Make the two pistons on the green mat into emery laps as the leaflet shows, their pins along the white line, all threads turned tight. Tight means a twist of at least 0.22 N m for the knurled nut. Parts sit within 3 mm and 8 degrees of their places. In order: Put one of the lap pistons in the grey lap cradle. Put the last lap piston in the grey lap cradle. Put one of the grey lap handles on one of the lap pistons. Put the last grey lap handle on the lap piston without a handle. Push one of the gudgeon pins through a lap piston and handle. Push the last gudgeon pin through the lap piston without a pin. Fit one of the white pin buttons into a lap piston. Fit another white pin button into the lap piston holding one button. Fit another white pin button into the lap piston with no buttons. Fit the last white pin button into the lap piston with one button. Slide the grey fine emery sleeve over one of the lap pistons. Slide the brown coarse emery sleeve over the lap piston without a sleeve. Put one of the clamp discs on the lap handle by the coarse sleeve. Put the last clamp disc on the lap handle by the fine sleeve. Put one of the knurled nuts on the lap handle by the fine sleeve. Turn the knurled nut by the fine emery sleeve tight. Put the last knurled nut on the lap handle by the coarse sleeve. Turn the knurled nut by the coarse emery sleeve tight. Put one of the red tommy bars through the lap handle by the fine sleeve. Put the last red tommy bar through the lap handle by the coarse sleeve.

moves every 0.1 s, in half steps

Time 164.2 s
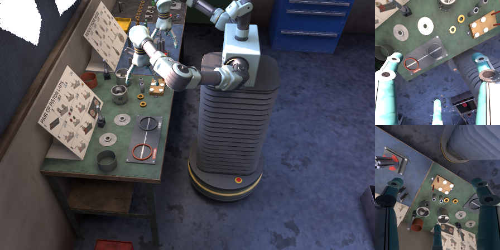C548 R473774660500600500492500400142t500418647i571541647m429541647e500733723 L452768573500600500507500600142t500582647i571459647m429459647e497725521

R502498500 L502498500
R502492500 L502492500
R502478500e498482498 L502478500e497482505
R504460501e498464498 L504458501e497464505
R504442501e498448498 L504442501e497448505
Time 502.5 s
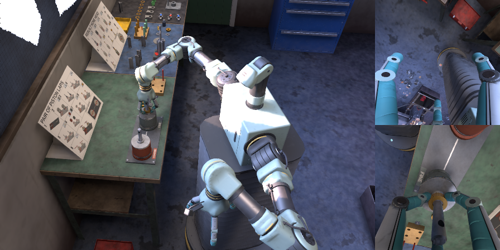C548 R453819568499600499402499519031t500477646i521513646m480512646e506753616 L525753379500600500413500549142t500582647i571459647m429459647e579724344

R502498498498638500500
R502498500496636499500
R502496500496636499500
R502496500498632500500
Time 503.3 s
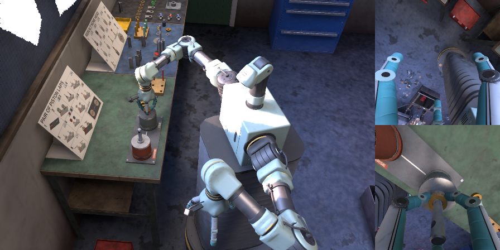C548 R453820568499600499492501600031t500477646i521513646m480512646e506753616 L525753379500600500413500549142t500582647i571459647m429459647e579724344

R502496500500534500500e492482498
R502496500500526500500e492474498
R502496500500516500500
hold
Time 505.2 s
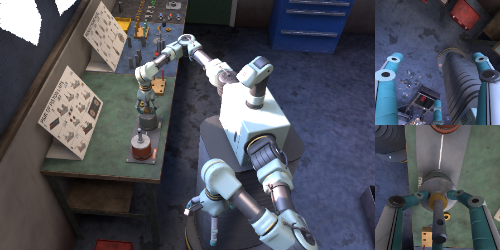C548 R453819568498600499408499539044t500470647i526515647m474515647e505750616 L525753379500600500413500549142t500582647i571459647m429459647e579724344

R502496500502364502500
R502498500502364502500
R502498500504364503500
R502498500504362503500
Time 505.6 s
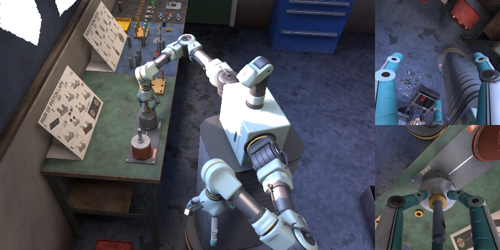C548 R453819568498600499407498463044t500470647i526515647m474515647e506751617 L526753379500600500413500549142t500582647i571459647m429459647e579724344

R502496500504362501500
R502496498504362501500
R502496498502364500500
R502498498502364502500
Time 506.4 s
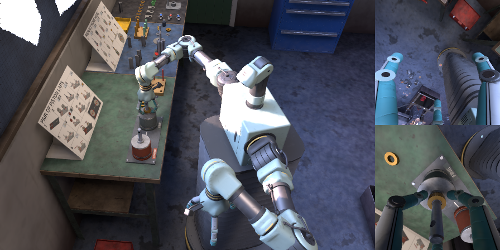C548 R453819568499600498536499407044t500470647i526515647m474515647e506752617 L526753379500600500413500549142t500582647i571459647m429459647e579724344

R502496500504364503500
R502498500504364503500
R502498500502362500500
R502496500502362500500
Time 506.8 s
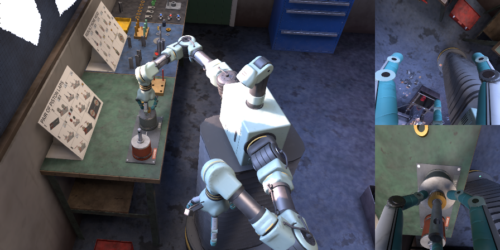C548 R453819568498600499591501459044t500470647i526515647m474515647e506752617 L526753379500600500413500549142t500582647i571459647m429459647e579723344

R502498500502364500500
R502496500502364502500
R502498500502364502500
R502496500502362502500
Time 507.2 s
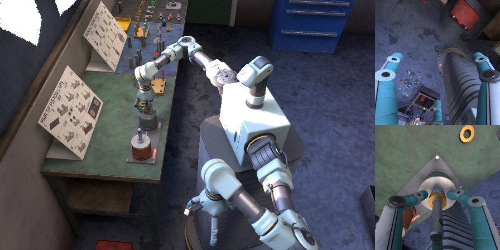C548 R453819568499600499594502534044t500470647i526515647m474515647e506753616 L525753379500600500413500549142t500582647i571459647m429459647e579723344

R502496500502362502500
R502496500502368502500
R502498500502398502500
R502498500502430502500
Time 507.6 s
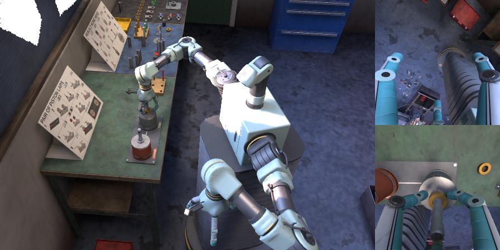C548 R453819568498600499551502586044t500470647i526515647m474515647e506754616 L525753379500600500413500549142t500582647i571459647m429459647e579723344

R502498500502454502500
R502498500500466500500
R502498498500470500500
R502496498500472500500e497522495
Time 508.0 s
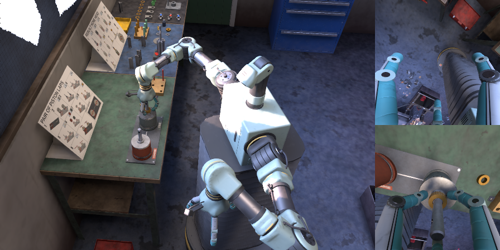C548 R453819568498600499532502595044t500470647i526515647m474515647e506754617 L526753379500600500413500549142t500582647i571459647m429459647e579723344

hold
hold
hold
R502498500
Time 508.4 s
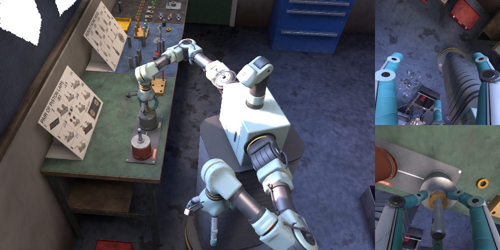C548 R453818568498600499526502597044t500470647i526515647m474515647e506757616 L526753379500600500413500549142t500582647i571459647m429459647e579724344

hold
Rt500501500i499499500m501500500
R502498500t500506500i495497500m505498500
R502500500
Rt500506500i495497500m504497500
Rt500506500i499499500m504497500
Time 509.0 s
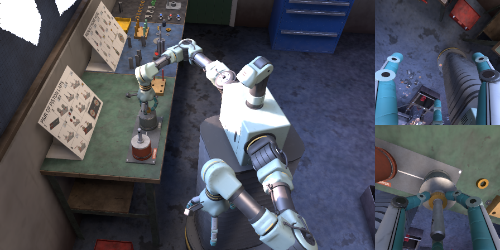C548 R453819568498600499526502597035t500475647i523513647m478513647e506757616 L525753379500600500413500549142t500582647i571459647m429459647e579724344

Rt500502499i497498499m502499499
Rt500506497i490494496m508495497
R502500500500526500500t500511495i484490492m514492493
R502498500498568500500t500510496i486492494m512493495
R502498500498606500500
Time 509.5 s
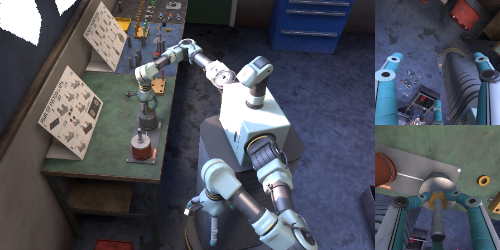C548 R453819568498600499538502592032t500476646i522512647m479512646e506757616 L525753379500600500413500549142t500582647i571459647m429459647e579724344

R504498501498626498500
R504498501498634498500
R504498501498636498500m511494495
R504498501498636500500t500511495i485493493m512493494
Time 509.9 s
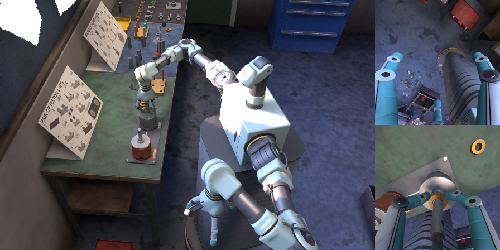C548 R453819568498600499590502543032t500476647i522512647m479512646e506756616 L525753379500600500413500549142t500582647i571459647m429459647e579724344

R504498501498636500500t500512495i483492493m514492494
R504498501498638500500t500514494i482491491m515491492
R502498500496638497500i483491492
R502498500496638497500m516492492
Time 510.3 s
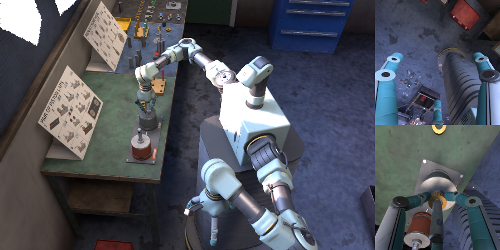C548 R453819568498600499594502467032t500476646i521512646m479511646e506756616 L525753379500600500413500549142t500582647i571459647m429459647e579724344

R502498498496636497500
R502498498498636500500t500511496i486492494m514493494
R504498499498636500500t500509496i489493495m511495495
R504498499498638500500t500511496i487492494m513494494
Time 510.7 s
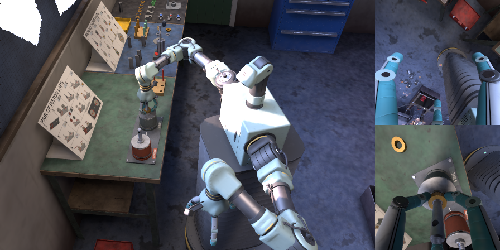C548 R453819568498600499553500415032t500476646i521512646m479512646e506755616 L525753379500600500413500549142t500582647i571459647m429459647e579724344

R502498498496638497500t500512495i485491493m515493493
R502498498496638497500t500514495i484491493m517491492
R502498498496636497500
R502498498498636500500
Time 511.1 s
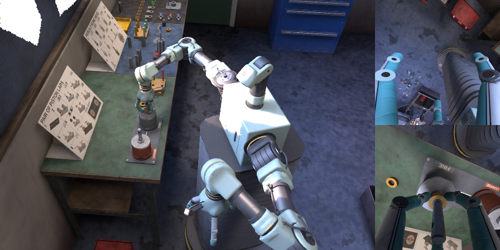C548 R453819568499600499469499405032t500477646i521513646m479512646e506755616 L525753379500600500413500549142t500582647i571459647m429459647e579724344

R502498498498636500500
R502498498498638500500
R502498498496638499500
R502498498496638499500
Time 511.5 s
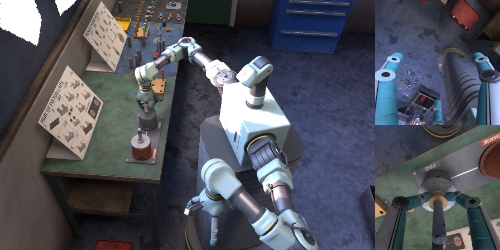C548 R453819568499600499416498446032t500477646i521513647m479512646e506754616 L525753379500600500413500549142t500582647i571459647m429459647e579724344

R502498500496636499500i484489492
R502498500498636500500
R502498500498636500500
R502498500498638500500t500508497i488492495m512494495
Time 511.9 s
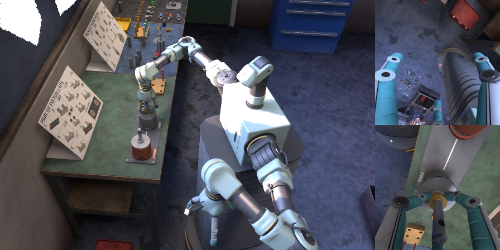C548 R453819568498600499405499530032t500477646i521513647m479513646e506754616 L526753379500600500413500549142t500582647i571459647m429459647e579724344

R502498498498638500500t500510496i487491494m513493494e496490499
R502498500498638500500t500511495i485490493m515492493
R502498500498636500500t500513495i483490492m516490492
R502498500498618500500
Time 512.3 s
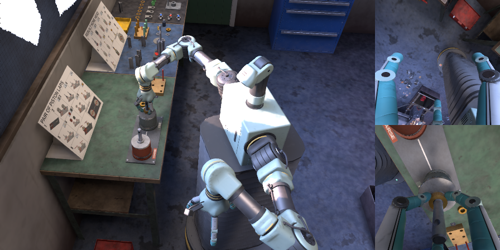C548 R453819568498600499453500588032t500477646i522512647m480513646e506752616 L525753379500600500413500549142t500582647i571459647m429459647e579723344

R502498500498590500500
R502498500498564500500t500509497i488493495m511493495
R502498500498550500500e494488499
R502498500500538500500
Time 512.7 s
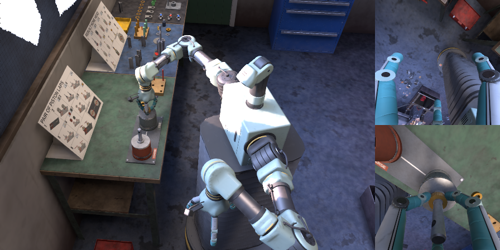C548 R453819568498600499496501600032t500477647i522513647m479512646e506752616 L526753379500600500413500549142t500582647i571459647m429459647e579723344

Rt500509496m511494495
R502498500500510500500
hold
hold
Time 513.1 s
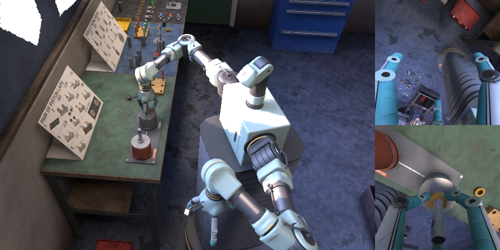C548 R453819568498600499506501600032t500476646i522512647m479513646e505751616 L526753379500600500413500549142t500582647i571459647m429459647e579724344

R502496500t500507497i490495496m508495496e496494499
Rt500502499i497498499m503498499e495494497
Rt500499500i501500500m499500500
R502496500500494500500t500498500i502501500m498501500
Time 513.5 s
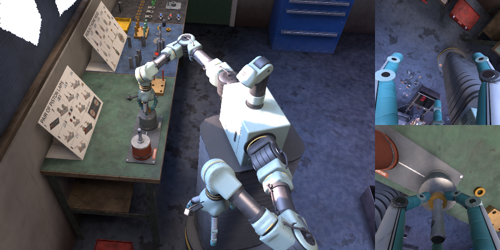C548 R453819568498600499506501600035t500475646i523513647m478513646e505750616 L525753379500600500413500549142t500582647i571459647m429459647e579723344

R502496500500458500500t500497500i503502500m498502500
R502496500502416500500t500496500i503502500m497502500
R502496500502386502500i503502500m497502500
R502498498502372502500t500498500
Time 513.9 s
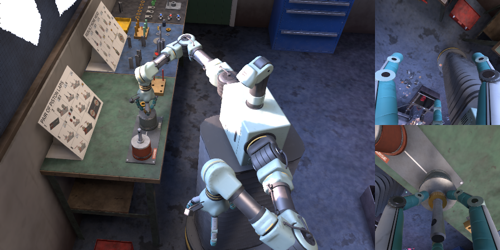C548 R453819568498600499470501595042t500471647i526515647m475515646e505750616 L525753379500600500413500549142t500582647i571459647m429459647e579723344

R502498500502368502500t500499500
R504498501502366500500t500499500m499500500
R502498500502366500500
R502498500502366502500
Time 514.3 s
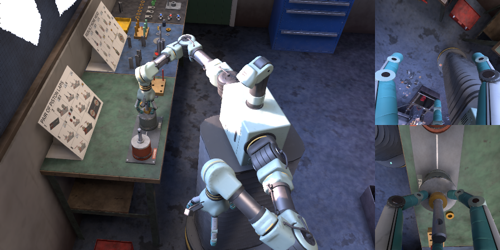C548 R453819568499600499413499549045t500470647i527515647m474515646e505751616 L526753379500600500413500549142t500582647i571459647m429459647e579724344

R502498500502366502500e496496499
R502496500502366502500
R502496500504366503500
R502498500504366503500
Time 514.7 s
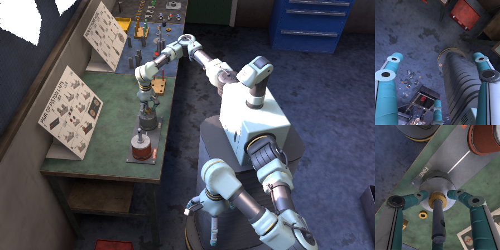C548 R453819568498600499403498475045t500470647i527515647m474515646e505751616 L526753379500600500413500549142t500582647i571459647m429459647e579723344

R502498500504366503500
R502498500502368500500
R502498498502380500500
R502498498502400500500
